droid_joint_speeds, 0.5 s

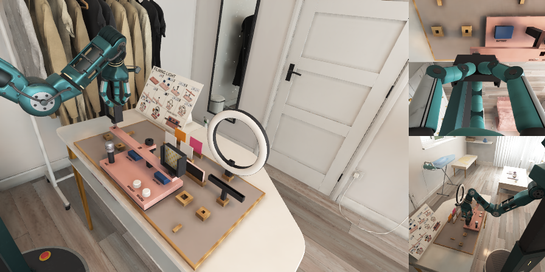R joints -63 35 94 36 -106 138, 238 452 254, -3 -4 -100, 55 -84 2, 13, tips 0 -11 149, 10 6 150, -18 11 153. Torso joints 771. Base. Camera 739 -209 595, -18 84 -51, 96 27 11

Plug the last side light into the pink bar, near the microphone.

[0.00, -0.05, 0.01, -0.01, 0.03, -0.02, 1.00, 0.000, 0.000, 0.000, 0.000, 0.000, 0.000, 0.000, 0.000, 0.000, 0.000, 0.000, 0.000, 0.000]
